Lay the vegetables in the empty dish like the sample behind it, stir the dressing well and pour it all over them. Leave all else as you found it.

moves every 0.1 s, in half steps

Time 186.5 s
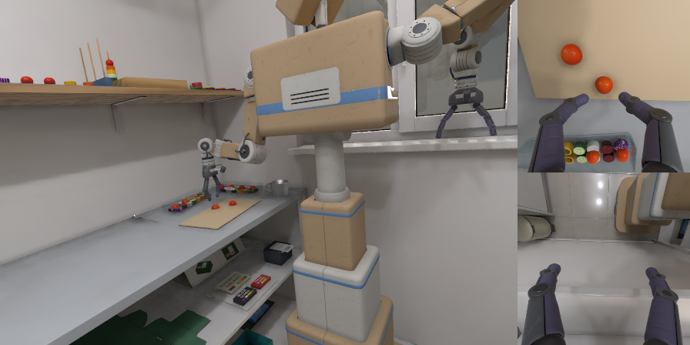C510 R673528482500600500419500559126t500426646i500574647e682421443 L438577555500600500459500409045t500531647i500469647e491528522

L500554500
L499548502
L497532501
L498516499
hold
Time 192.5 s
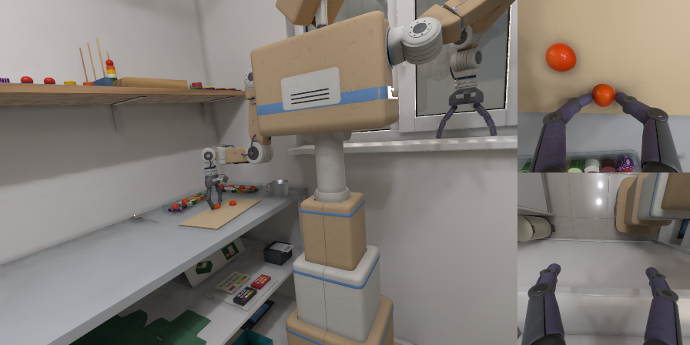C510 R673528482500600500419500559126t500426646i500574647e682421443 L439587555499600500459500409033t500525647i500475647e497529529

Lt500496499i500505499
hold
L498500499t500495499i500505499
L498496499
L498490499
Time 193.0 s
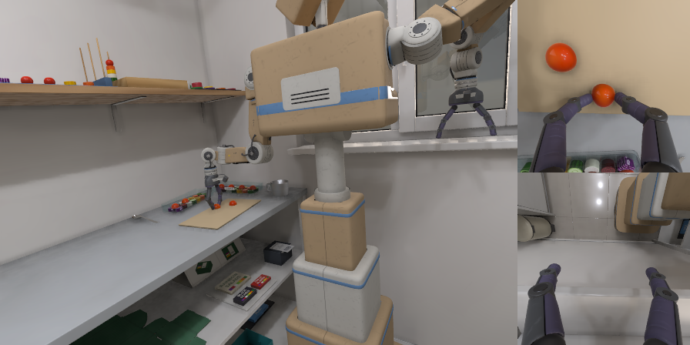C510 R673528482500600500419500559126t500426646i500574647e682421443 L439587555500600500459500409031t500524646i500476646e497529529

L498482499i500506499
L498466499
L496452502e468492469
L479446524
L459450550
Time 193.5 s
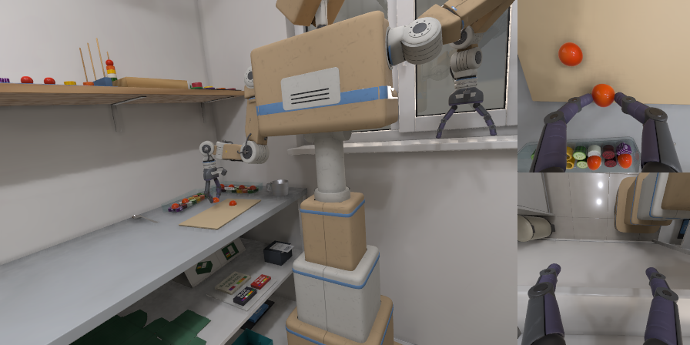C510 R673528482500600500419500559126t500426646i500574647e682421443 L438578557499600500459500409031t500524646i500476647e491528524

L443468570500498500500
L433482580501498503500
L433490585
L432490587503498502500
L433490585
